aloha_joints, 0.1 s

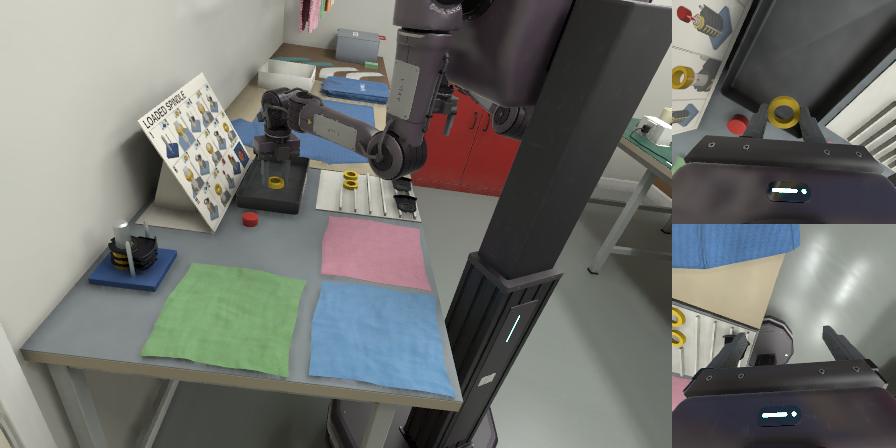R joints 14 -9 17 87 -57 -105 41, 494 -213 148, 0 0 -100, 0 -100 0, 110. L joints -4 -1 18 96 12 -91 -27, 407 350 77, 0 0 -100, 6 -100 0, 44. Torso joints 900. Base. Camera -538 678 606, 73 -41 -55, -42 -90 12
[-0.073, -0.023, 0.313, 1.668, 0.213, -1.585, -0.468, 0.40, 0.251, -0.155, 0.298, 1.518, -0.991, -1.832, 0.718, 1.00, 0.900, 0.000, 0.000, 0.000]

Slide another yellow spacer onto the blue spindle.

[-0.095, -0.045, 0.455, 1.702, 0.215, -1.592, -0.500, 0.31, 0.251, -0.155, 0.298, 1.518, -0.991, -1.832, 0.719, 1.00, 0.900, 0.000, 0.000, 0.000]
